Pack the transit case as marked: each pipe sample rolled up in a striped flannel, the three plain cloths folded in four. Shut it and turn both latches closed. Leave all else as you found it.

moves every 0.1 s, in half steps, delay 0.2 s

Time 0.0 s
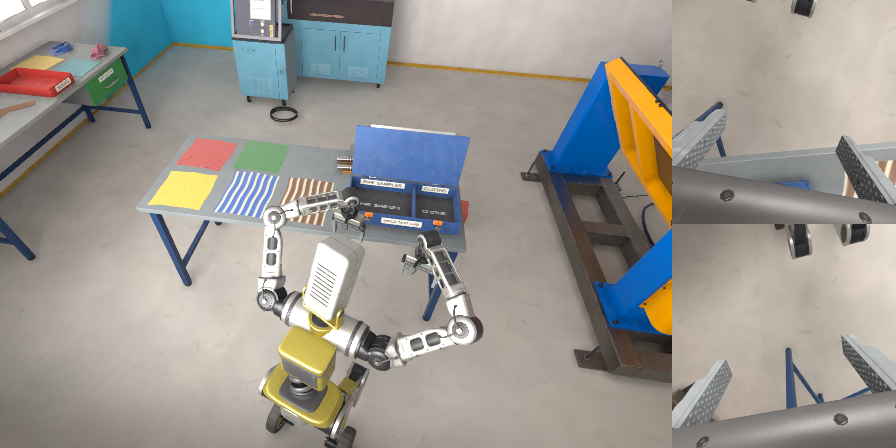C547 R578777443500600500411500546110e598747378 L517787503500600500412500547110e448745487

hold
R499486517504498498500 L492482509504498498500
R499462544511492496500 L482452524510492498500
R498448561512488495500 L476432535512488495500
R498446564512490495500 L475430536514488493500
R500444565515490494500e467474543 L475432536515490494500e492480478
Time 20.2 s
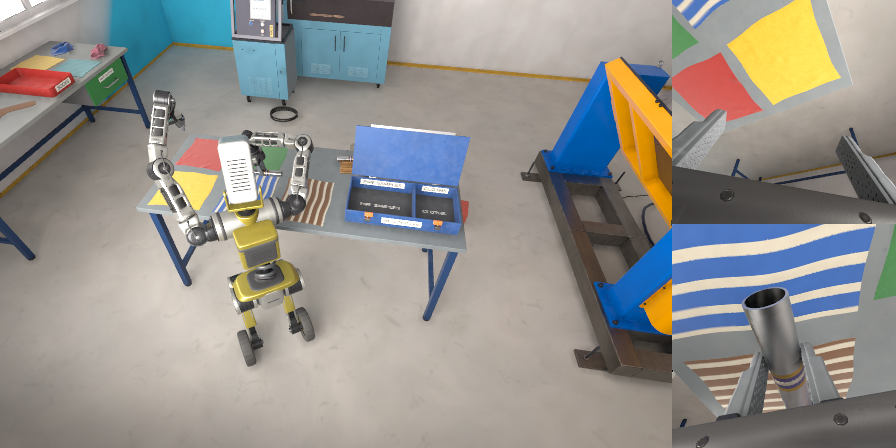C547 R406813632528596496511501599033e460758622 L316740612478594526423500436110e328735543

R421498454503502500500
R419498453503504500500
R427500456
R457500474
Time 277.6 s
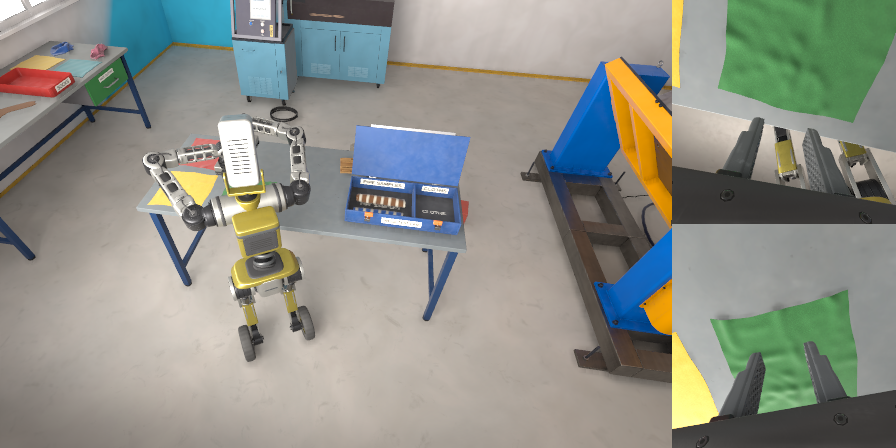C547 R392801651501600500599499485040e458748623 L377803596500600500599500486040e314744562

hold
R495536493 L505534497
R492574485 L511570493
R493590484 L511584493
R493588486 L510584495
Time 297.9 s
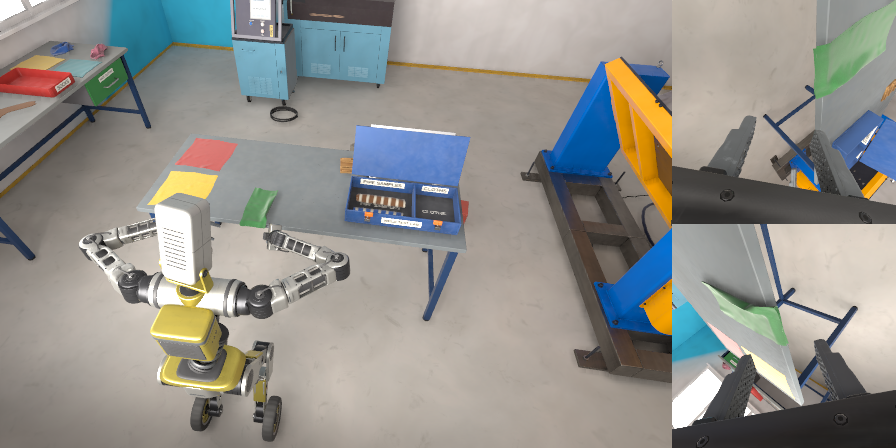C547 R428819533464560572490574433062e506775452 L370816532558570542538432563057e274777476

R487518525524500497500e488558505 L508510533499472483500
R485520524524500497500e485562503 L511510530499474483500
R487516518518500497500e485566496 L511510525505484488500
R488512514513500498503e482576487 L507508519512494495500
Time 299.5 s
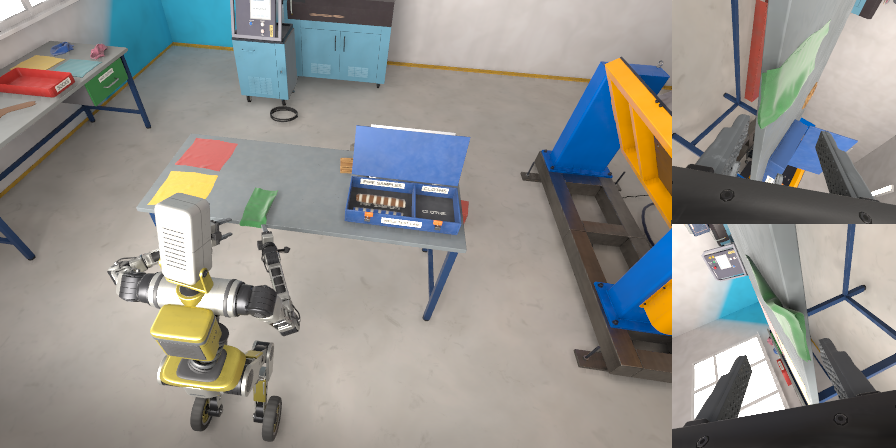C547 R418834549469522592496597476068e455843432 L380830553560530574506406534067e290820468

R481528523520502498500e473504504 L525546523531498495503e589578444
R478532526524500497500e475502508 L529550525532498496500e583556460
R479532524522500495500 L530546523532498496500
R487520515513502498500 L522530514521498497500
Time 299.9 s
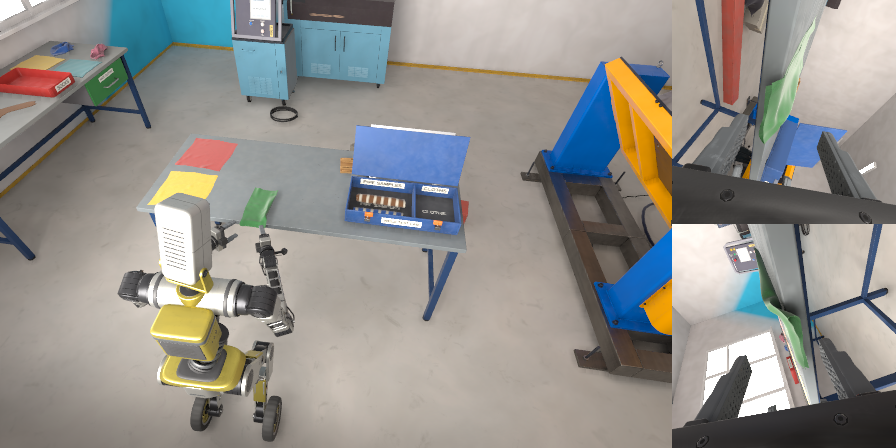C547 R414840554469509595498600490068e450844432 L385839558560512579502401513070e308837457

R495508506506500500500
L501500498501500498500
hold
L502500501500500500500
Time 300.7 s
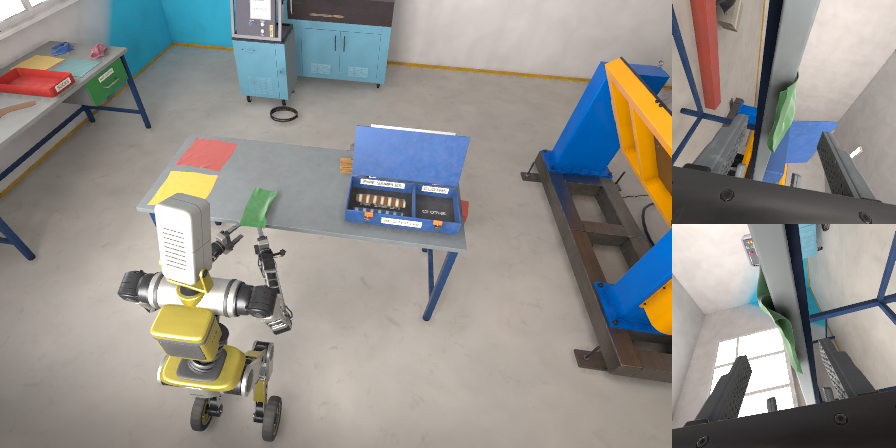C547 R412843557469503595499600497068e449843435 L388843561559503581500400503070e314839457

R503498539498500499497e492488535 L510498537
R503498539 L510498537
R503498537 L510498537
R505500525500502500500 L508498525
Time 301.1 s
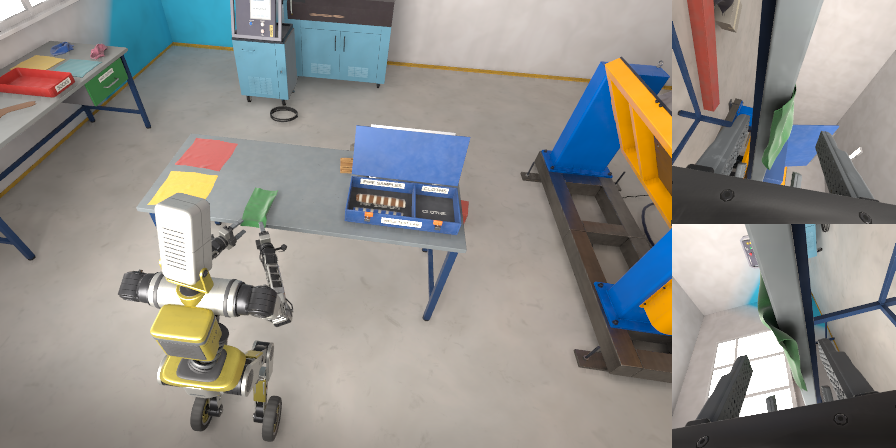C547 R413842566469503595500600496065e449840444 L390842569559503581500400503067e317835466

hold
L500500500
hold
hold
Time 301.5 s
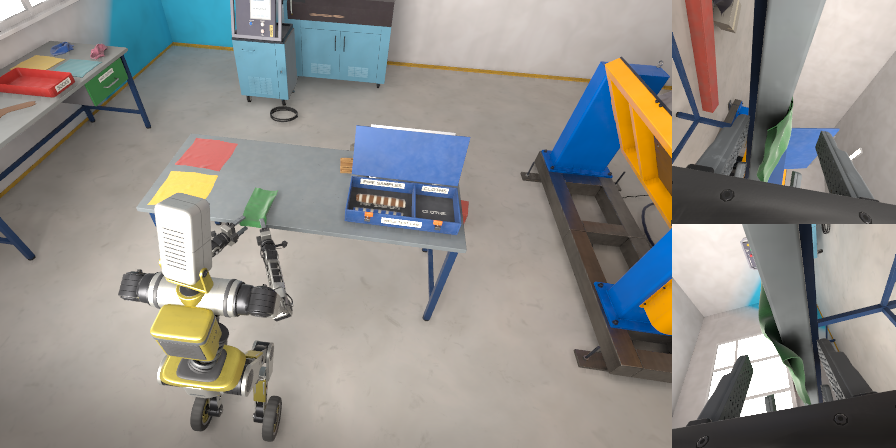C547 R414842569470503595500600496065e449839447 L391842573559503581500400503067e319833469

hold
R500500500500500500480 L500500500499500502478
hold
hold
hold
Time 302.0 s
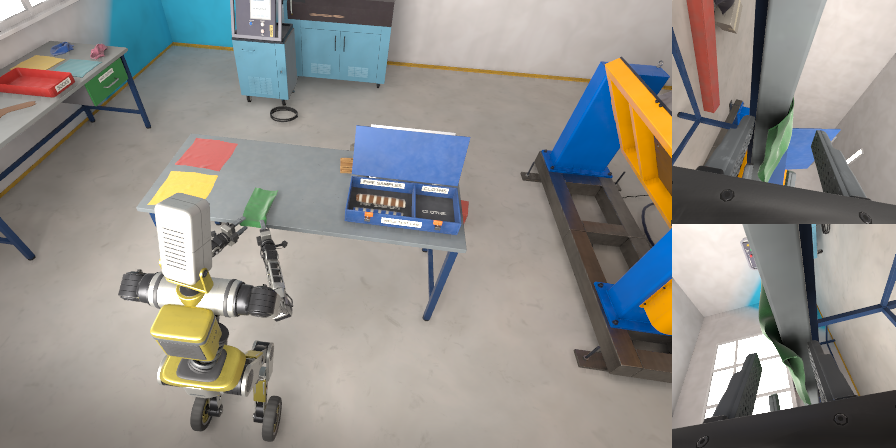C547 R414842569470503595500600496045e449839447 L391842573559504581501400504045e319833469

R500500500500500500485 L500500500500500500485
hold
hold
hold
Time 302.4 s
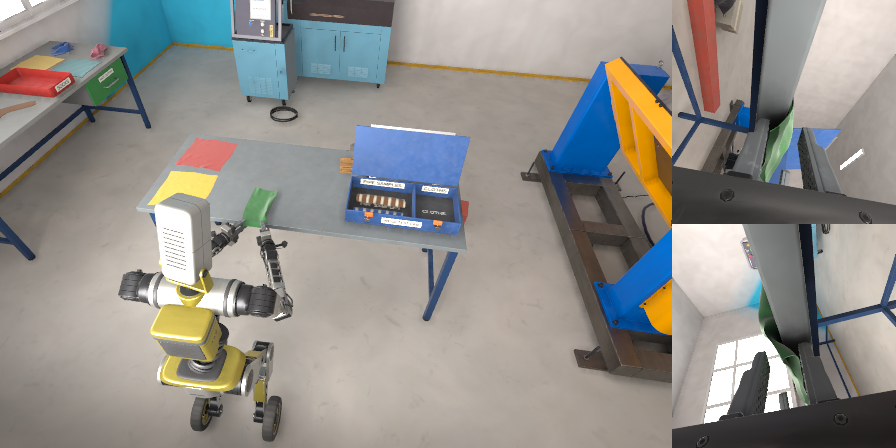C547 R414842569470503595500600496030e449839447 L391842573559504581501400504030e319833469

R500500500500500500490 L500500500500500500490
hold
R500500500500500500492 L499498502501500498492
hold
hold
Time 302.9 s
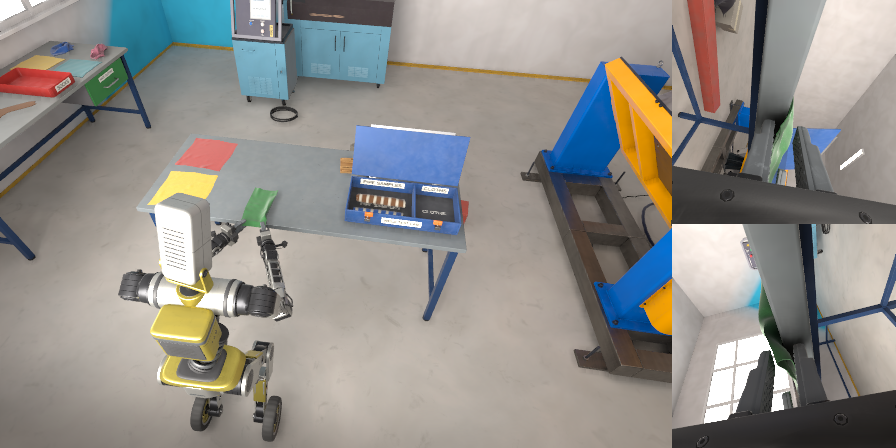C547 R414842569470503595500600496013e449839447 L391842572559503581501400504012e318833469

hold
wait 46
R500500500500500500494 L500500500502500501488
R500500500500500500494
hold
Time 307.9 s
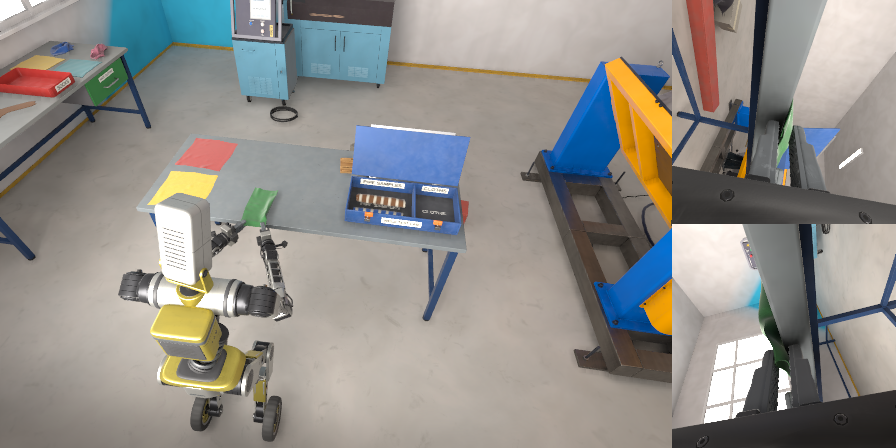C547 R414842569470503595500600496007e449839447 L391842572559503581501400503010e318833469

R500500500500500500495
hold
hold
hold
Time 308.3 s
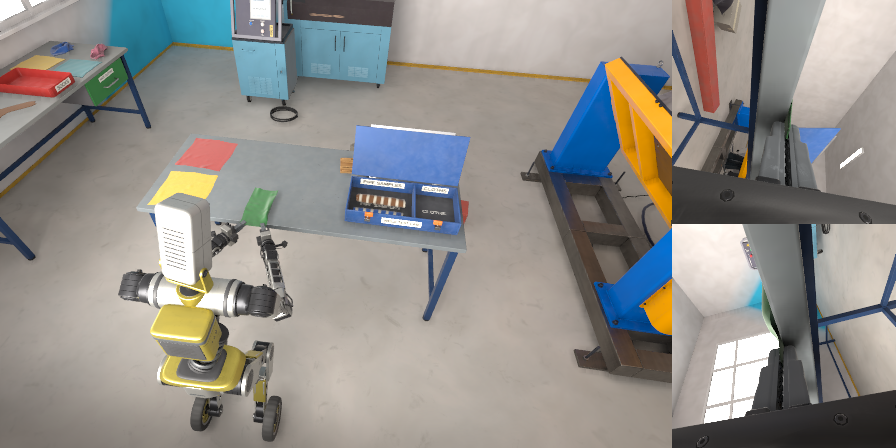C547 R414842569470503595500600496002e449839447 L391842572559503581501400503002e318833469

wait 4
L502500501
hold
L503500503
hold
hold
R499472502497498500500 L503472503496500499500
R499444502496498502500 L503444503493500499500
R500434506493500502500e455500504 L502428507494500500500
R504440511492500501500 L501440511493500502500
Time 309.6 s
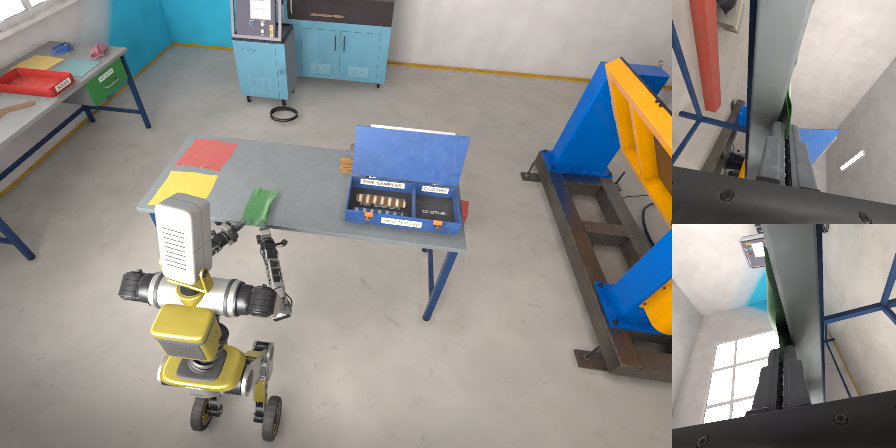C547 R413836569469505595499600495002e446839447 L392836573559505581501400506002e318833469

R504440517492500501500 L501440517492500501500
R503438518490500502500 L503440518490500502500
R501438517490502502500 L503438518490500502500
R501438514490502502500e489480535 L501438514489500501500
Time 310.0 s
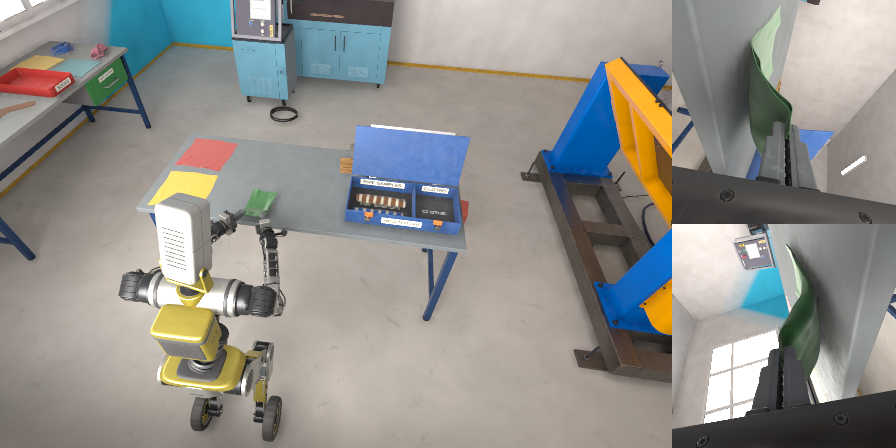C547 R414823572469511594498599488002e438837451 L392823576559511580502401512002e317829475

R502438513489502501500e497476537 L502436510489500501500e498470533
R504438508487500502500 L502438510487498502500e501466533
R502436507487500502500 L501438508487498502500
R501438508487502500500e516468543 L502438507487500502500
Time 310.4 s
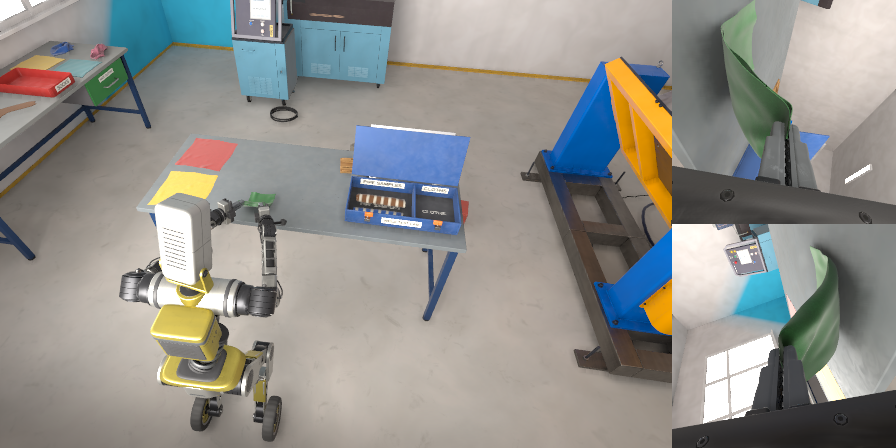C547 R415809575469518593496598480002e436831459 L393809579558518579503402521002e318822482

R500438506487502502500e538464545 L500438506487500502500
R502438501487500502500e535460542 L500438503487498502500
R500438500489500501500e523458541 L500436500487498502500
R500438497487502500500e517456538 L500436497489498504500
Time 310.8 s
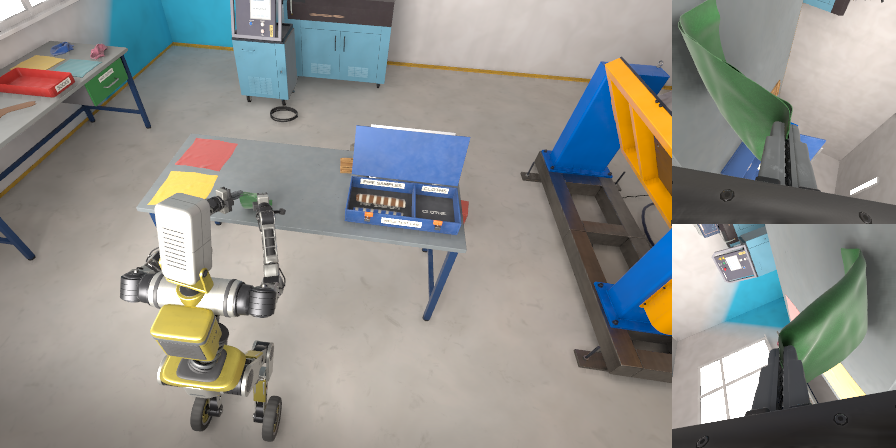C547 R415795576470527592495595470002e441824468 L393795580557527578505405530002e319814489

R501438493487504500500e512454536 L498438493489496504500
R496438489489502501500e516452534 L499438489489496504500
R496438486489502501500e530448533 L499438486489498504500
R497438485489502501500e538440532 L497438485489498504500
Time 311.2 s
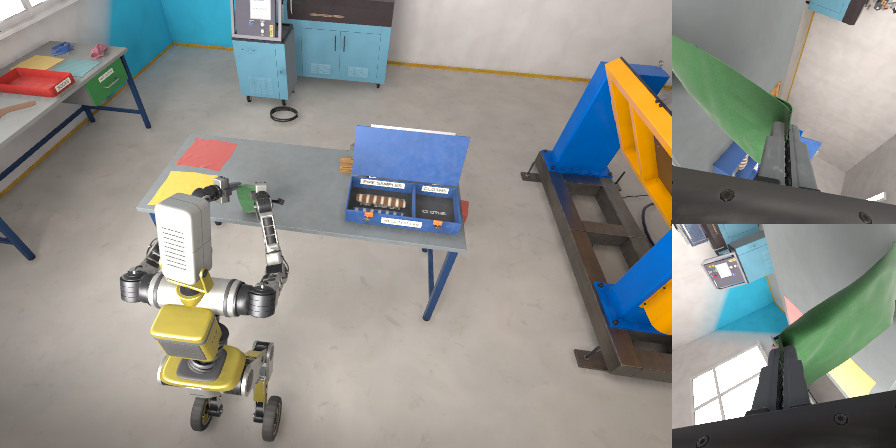C547 R414781574472535589494592462002e444813477 L392781578554535576506408538002e322805495

R497440482489502501500e538436529 L496438483489496504500
R497440482489502501500e535432527 L497440482490496502500
R498440480490502499500e534432521 L498440480492498501500
R497440479493502499500e530432517 L497440479493498502500
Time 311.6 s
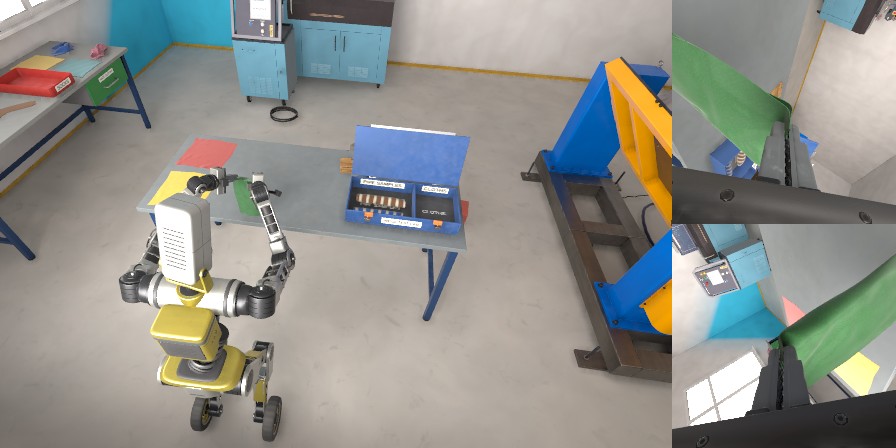C547 R414767571473542587492589455002e452800483 L392767575552542574507411545002e324794499

R497442476494502500500e522436514 L495440478495498503500
R495442475494502500500e512444510 L495442475495498503500
R495442472496502499500e511440509 L495442472494498500500
R496442471494502498500e510438506 L496442471496498502500
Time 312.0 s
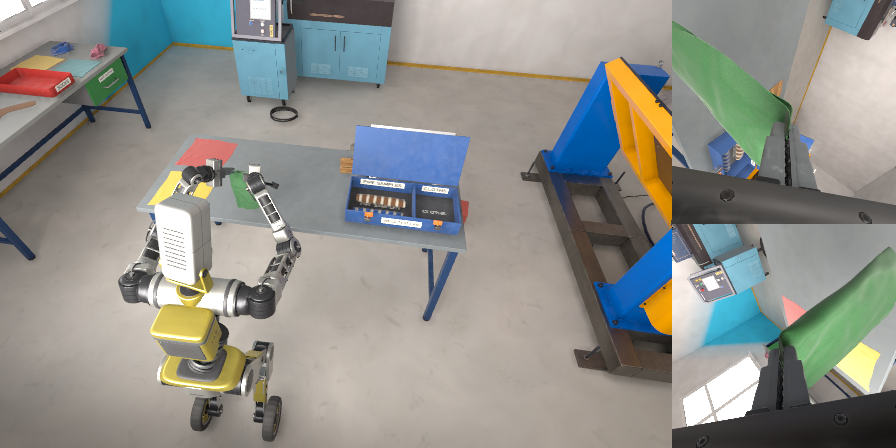C547 R413754565475546585492587451002e457786486 L391754569550547573508414550002e326784502

R496442468 L496444468496498502500
R496448468494502500500e500452503 L495448469496498502500
R496470481e503470500 L496468481
R500490494
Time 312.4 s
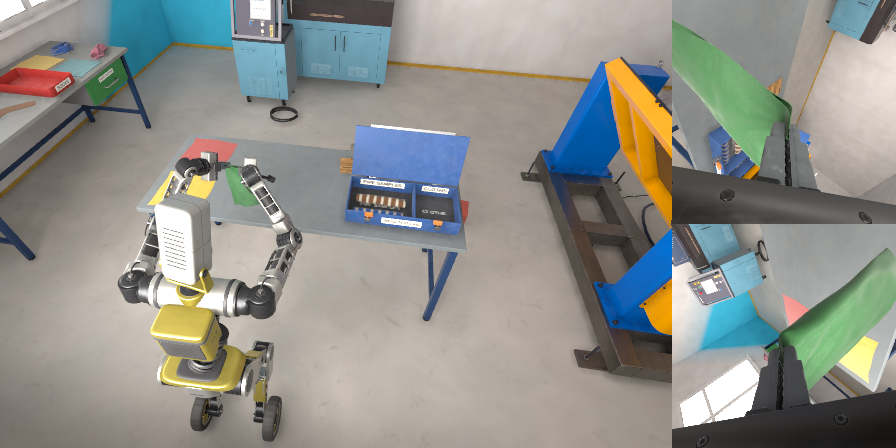C547 R412742558477549584491585448002e458774487 L390742562548549572508415552002e328775503

L502500501
hold
hold
hold
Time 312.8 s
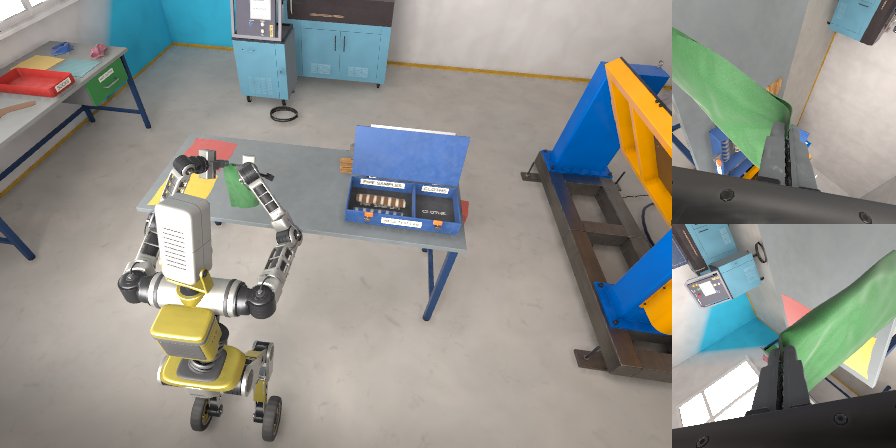C547 R412741558477550583491584447002e459772487 L390740562548550572508415553002e328774503

hold
hold
hold
hold
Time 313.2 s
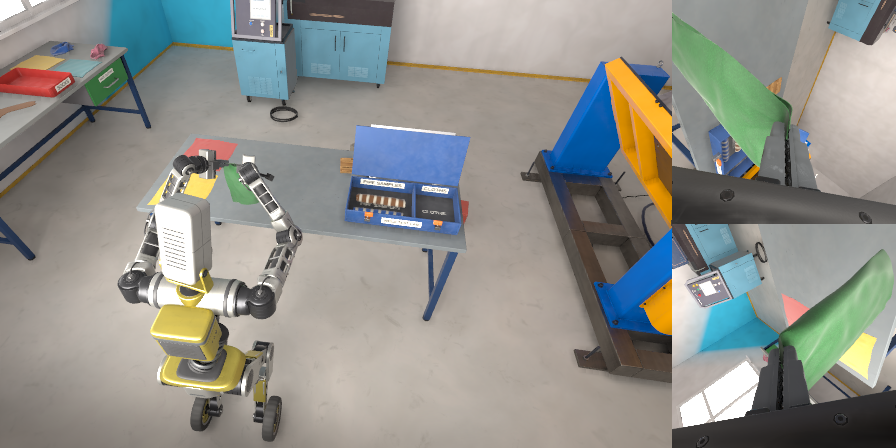C547 R412741558477550584491584447002e459772487 L390740562548549572508415552002e328774503

hold
hold
hold
hold
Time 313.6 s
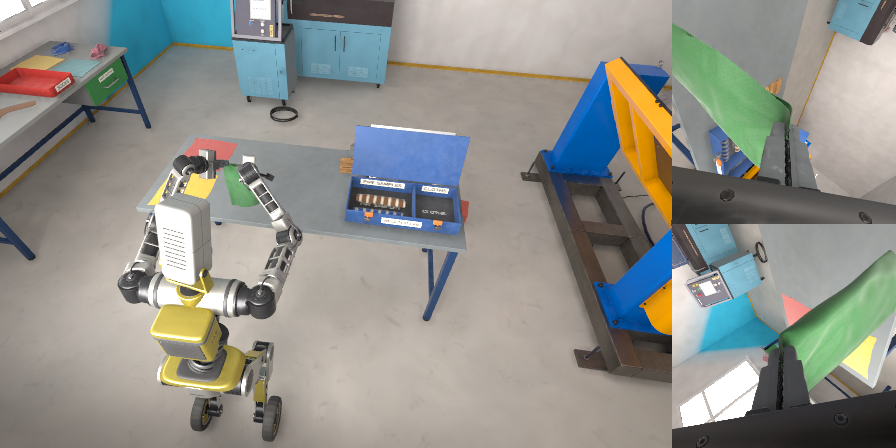C547 R412741558477550584491584447002e459772487 L390740562548549572508415552002e328774503

hold
hold
hold
hold
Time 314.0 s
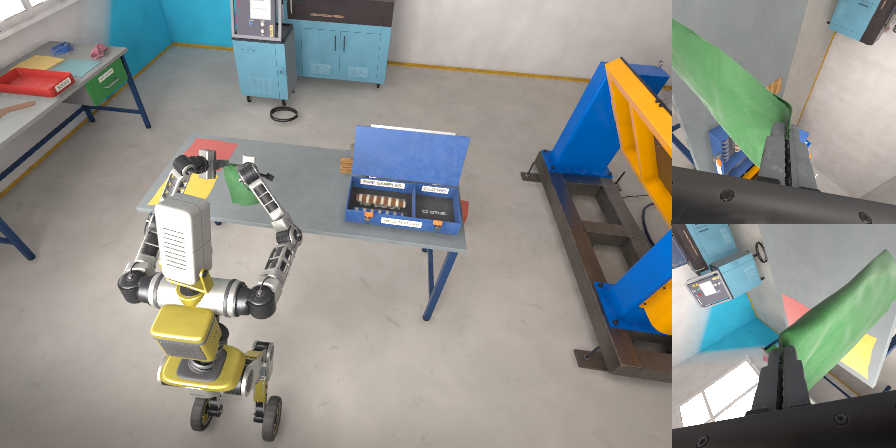C547 R412741558477550584491584447002e459772487 L390740562548549572508415552002e328774503

hold
hold
hold
hold
